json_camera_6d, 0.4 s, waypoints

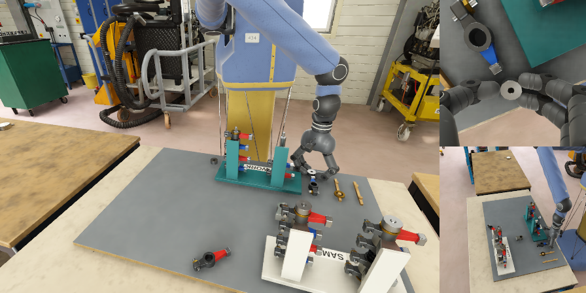R 329 98 827, 1 86 50, -69 -36 63, 23, tips 0 -28 159, 15 17 160, -15 17 160. Base. Camera 525, -1 -86 -51
{"arm": {"position": [0.329, 0.098, 0.827], "rotation": [-0.723, 0.357, -0.591, -0.690, -0.356, 0.630], "gripper": 0.023, "thumb": [0.000, -0.028, 0.159], "index": [0.015, 0.017, 0.160], "middle": [-0.015, 0.017, 0.160]}, "base": [0.000, 0.000, 0.000]}

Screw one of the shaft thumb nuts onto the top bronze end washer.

{"arm": {"position": [0.329, 0.099, 0.827], "rotation": [-0.725, 0.362, -0.586, -0.689, -0.360, 0.630], "gripper": 0.006, "thumb": [0.000, -0.021, 0.157], "index": [0.015, 0.013, 0.159], "middle": [-0.015, 0.014, 0.158]}, "base": [0.000, 0.000, 0.000]}
